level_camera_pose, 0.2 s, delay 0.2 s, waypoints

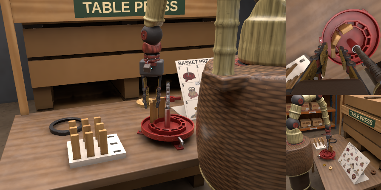R 31 381 1017, 0 100 0, 98 0 -20, 30. Base. Camera 526, -1 32 95, 100 2 0
R508595504500600500598500480030 B500500500

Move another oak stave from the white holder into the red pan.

R505588504500600500598500480030 B501500500
